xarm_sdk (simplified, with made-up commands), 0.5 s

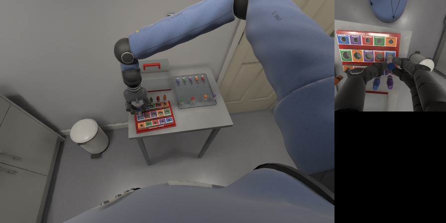R 611 76 960, 0 4 -100, -6 100 4, 9, tips 0 -17 176, 15 14 178, -15 15 178. Base. Head -8 57. Camera 128 -12 1672, 53 -7 -84, -14 -99 0
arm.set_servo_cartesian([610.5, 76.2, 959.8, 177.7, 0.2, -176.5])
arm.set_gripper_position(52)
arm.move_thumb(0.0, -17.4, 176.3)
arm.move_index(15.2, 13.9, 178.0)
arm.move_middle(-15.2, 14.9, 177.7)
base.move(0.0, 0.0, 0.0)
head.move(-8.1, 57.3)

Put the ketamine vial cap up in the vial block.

arm.set_servo_cartesian([610.6, 75.1, 952.4, 177.5, 0.4, -176.4])
arm.set_gripper_position(0)
arm.move_thumb(0.0, -13.2, 174.8)
arm.move_index(15.2, 10.9, 177.0)
arm.move_middle(-15.2, 11.8, 176.7)
head.move(-8.1, 57.1)
